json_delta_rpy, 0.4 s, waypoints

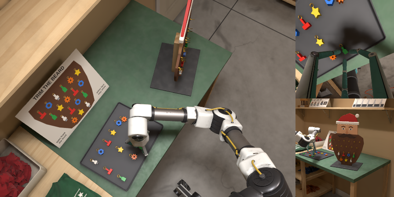R 477 -53 49, -1 2 -100, -70 -71 -1, 33, tips 0 -23 199, 20 12 200, -19 11 199. Base. Camera 195 87 1415, 31 -23 -93, -66 -75 -3

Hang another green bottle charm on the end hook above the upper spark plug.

{"arm": {"position": {"x": 3.9, "y": 0.1, "z": -24.6}, "rotation": {"roll": -1.2, "pitch": -0.4, "yaw": 4.7}, "index": {"index_x": 0.7, "index_y": 0.2, "index_z": -0.1}, "middle": {"middle_x": 0.1, "middle_y": -0.1, "middle_z": 0.3}}, "base": {"forward": 0.0, "left": -0.1, "turn_left": 0.0}}
